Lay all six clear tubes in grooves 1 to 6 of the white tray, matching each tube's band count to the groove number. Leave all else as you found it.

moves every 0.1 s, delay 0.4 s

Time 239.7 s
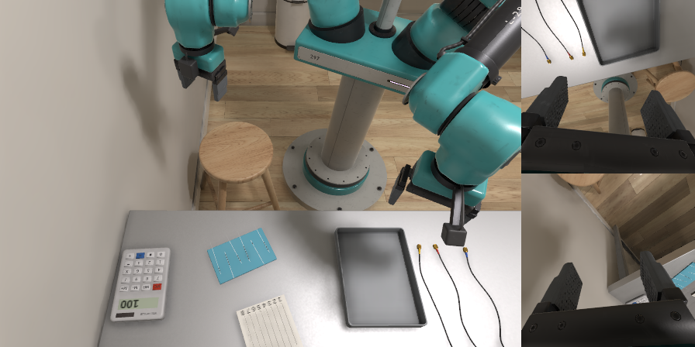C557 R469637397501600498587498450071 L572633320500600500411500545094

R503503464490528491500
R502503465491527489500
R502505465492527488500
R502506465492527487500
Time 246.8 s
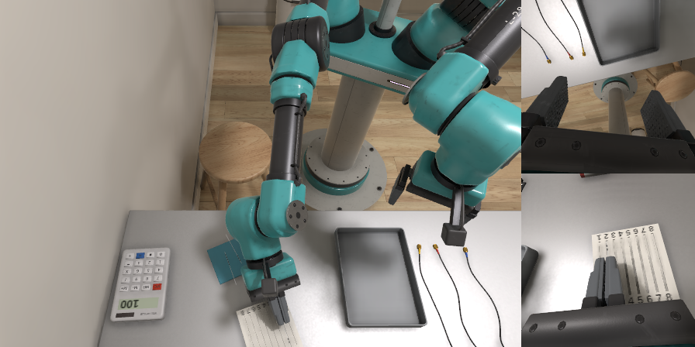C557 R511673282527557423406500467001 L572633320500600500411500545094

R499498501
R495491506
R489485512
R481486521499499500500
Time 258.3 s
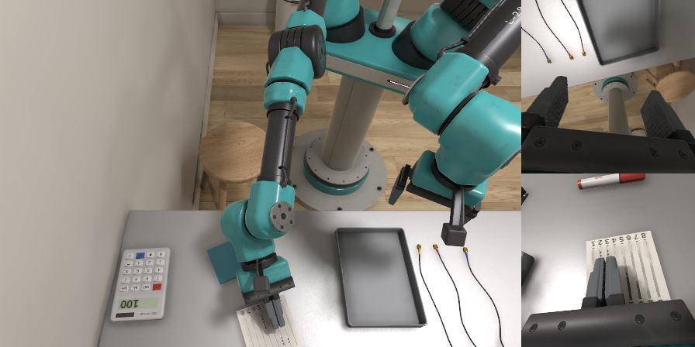C557 R509672280528550418406500467001 L572633320500600500411500545094

hold
hold
R498495504
R495487511
R490483522
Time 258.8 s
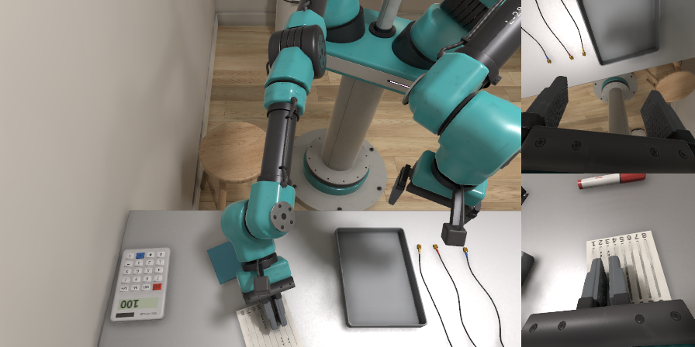C557 R509672280528550418406500467008 L572633320500600500411500545094

R485488536500499500500
R481494544500498500500
R480498546500497500500
R481500545
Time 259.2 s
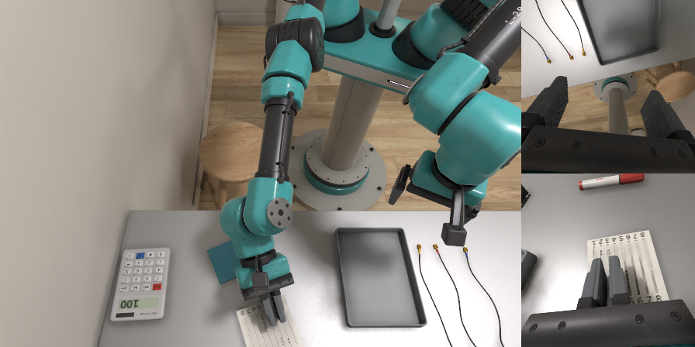C557 R508670282528550418405500467008 L572633320500600500411500545094

R481500547501498500500
R482503544501497499500
R483509541
R487513530500498500500
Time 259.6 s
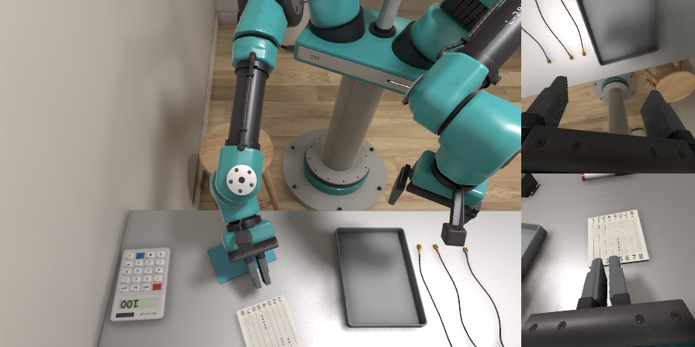C557 R501666299530550418406499466008 L572633320500600500411500545094

R493512517
R497510507
hold
hold
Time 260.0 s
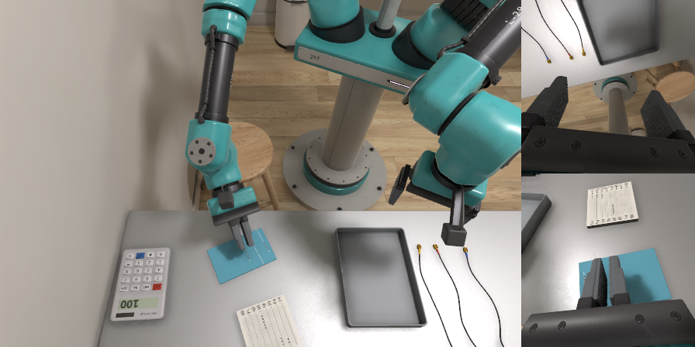C557 R493668318532550419407500463008 L572633320500600500411500545094

R501500500
hold
R500502500
R500506500
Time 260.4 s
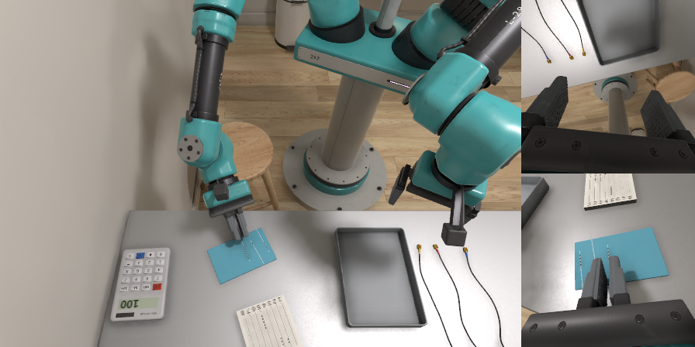C557 R491672323533550420407500462008 L572633320500600500411500545094

R500506500
R500503500
hold
hold
R500501500501500500497
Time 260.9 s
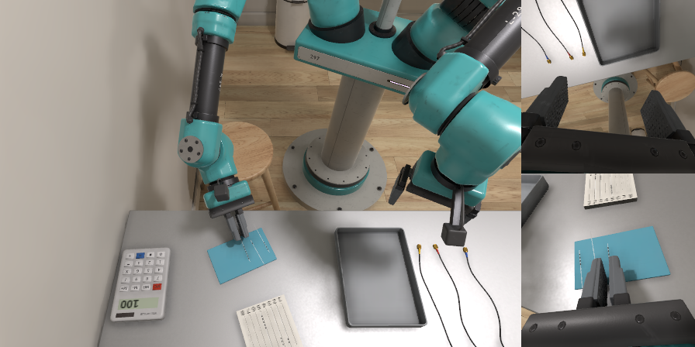C557 R491673323533550420407500462008 L572633320500600500411500545094

hold
R500501499500500500500
hold
hold
hold
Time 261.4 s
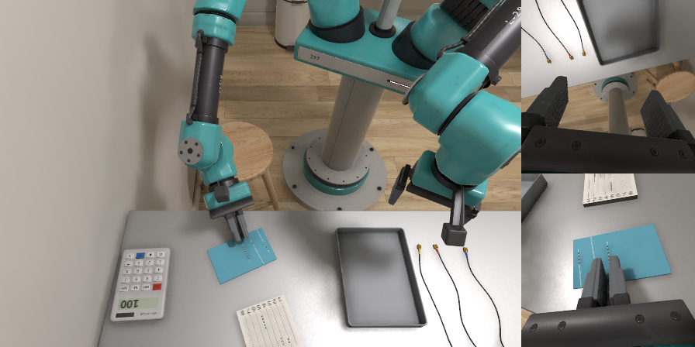C557 R491674323533550420407500462008 L572633320500600500411500545094

R500502500
hold
R501497496
R503488489500500501500
